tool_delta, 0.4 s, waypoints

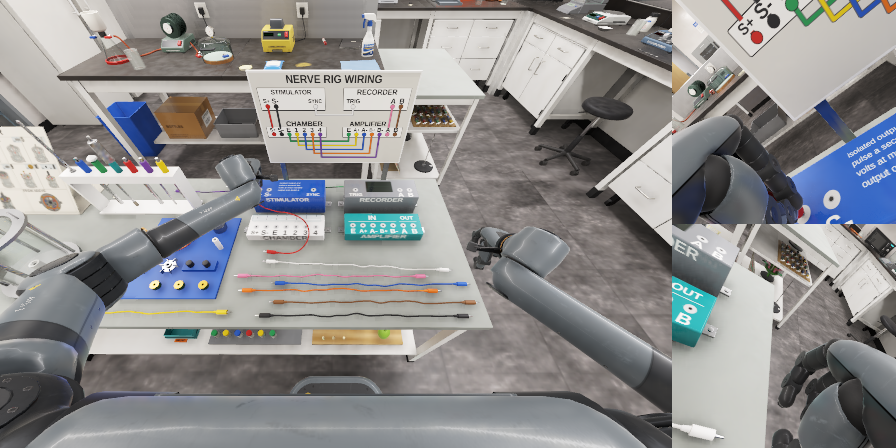R 377 550 320, 0 100 0, 37 0 93, 9, tips 17 28 107, 26 64 109, 6 44 75, -13 40 67. L -266 542 603, -9 97 21, 16 22 -96, 0, tips 13 -39 123, 23 -43 122, 6 -59 125, -14 -43 56. Base. Head 0 52. Camera 663, 0 79 62, 100 0 0

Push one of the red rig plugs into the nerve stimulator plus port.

R501500500500500500500t500500500i500500500m500500500r500500499 L500508518499500500500t507473488i499510495m500518490r500500500 B500500500
